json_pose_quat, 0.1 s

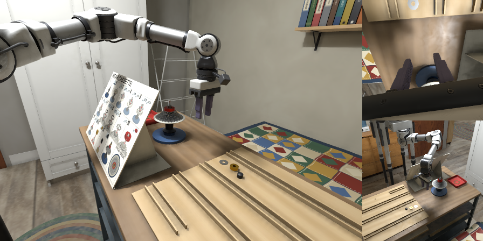R 774 -114 159, -1 -1 -100, -99 -13 1, 41. Base. Camera 344 -548 377, 56 74 -38, 80 -60 3
{"arm": {"position": [0.774, -0.114, 0.159], "rotation": [0.005, 0.752, -0.659, -0.001], "gripper": 0.041}, "base": [0.000, 0.000, 0.000]}

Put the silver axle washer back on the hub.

{"arm": {"position": [0.782, -0.163, 0.138], "rotation": [0.005, 0.752, -0.659, 0.001]}}
